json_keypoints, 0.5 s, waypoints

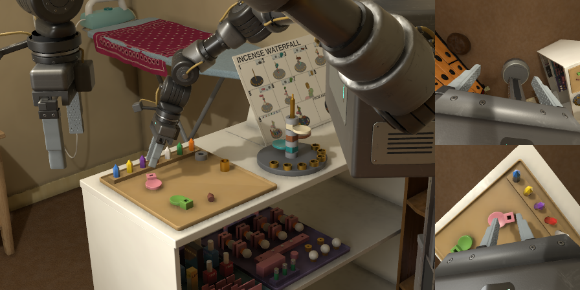R 554 -607 857, 37 10 -93, 25 -97 -1, 37. L 549 286 1300, 0 0 -100, 0 -100 0, 110. Camera 310 1188 1688, 3 -91 -40, -100 -2 -3
{"right": {"points": [510.4, -619.3, 967.7, 547.2, -579.7, 856.8, 561.6, -634.7, 856.5]}, "left": {"points": [548.8, 285.7, 1420.3, 548.6, 220.7, 1300.3, 548.7, 350.7, 1300.3]}}

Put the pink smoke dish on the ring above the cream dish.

{"right": {"points": [513.1, -619.5, 967.4, 549.0, -579.5, 856.4, 564.3, -634.2, 856.1]}, "left": {"points": [547.5, 285.5, 1420.9, 547.4, 220.4, 1301.0, 547.3, 350.4, 1300.9]}}
